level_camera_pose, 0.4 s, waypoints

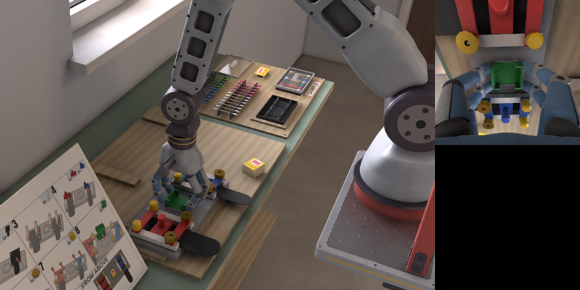R -31 846 1034, 0 100 0, -91 0 41, 47, tips 18 -32 146, 18 31 146, -18 31 146, -18 -32 146. Camera 899, 4 56 83, 100 -6 0
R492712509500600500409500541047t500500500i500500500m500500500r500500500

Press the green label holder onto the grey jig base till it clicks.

R492715509500600500409500541032t500517495i500475492m500475492r500526492
